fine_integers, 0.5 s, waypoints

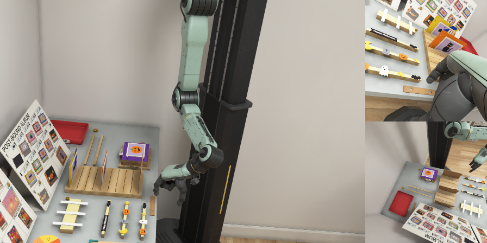R 253 224 92, 2 -3 -100, 56 -83 4, 52, tips 20 10 148, 20 109 151, 8 53 90, -13 49 80. Base. Camera 970 1265 1071, -51 -73 -46, -85 52 12
25345,22358,9171,29719,9045,163,5226,1978,969,14822,1999,10939,15051,793,5269,8992,-1307,4855,7978,0,0,0

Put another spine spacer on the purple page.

26673,16859,9171,29225,11114,11,2720,2235,2739,12840,2159,9026,13250,780,5208,8936,-1305,4856,7990,3,0,-1
